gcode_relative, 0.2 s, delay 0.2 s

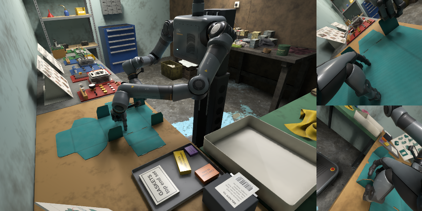R 390 -106 51, 0 0 -100, 1 100 0, 14, tips 17 25 107, 26 68 109, 6 44 75, -13 40 66. L 582 35 18, 0 -1 -100, -2 100 -1, 56, tips 17 4 123, 28 -94 126, 6 -44 74, -13 -40 66. Base. Camera 797 856 597, -42 -76 -50, -86 50 -5

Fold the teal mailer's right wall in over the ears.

T1 G91 G1 X-0.9 Y-0.5 Z-0.8 A0.0 B0.0 C0.0 S8.3
T1 M100 (thumb) 0.0 2.5 0.0
T1 M100 (index) -0.1 -2.6 0.0
T1 M100 (middle) 0.0 0.0 0.9
T1 M100 (ring) 0.0 0.0 0.9
T2 G91 G1 X0.0 Y-0.1 Z-1.2 A0.0 B0.0 C0.0 S41.4
T2 M100 (thumb) -0.1 3.2 -0.2
T2 M100 (index) 0.0 -2.1 0.3
T2 M100 (middle) 0.0 0.0 -1.3
T2 M100 (ring) 0.0 -0.1 -2.2
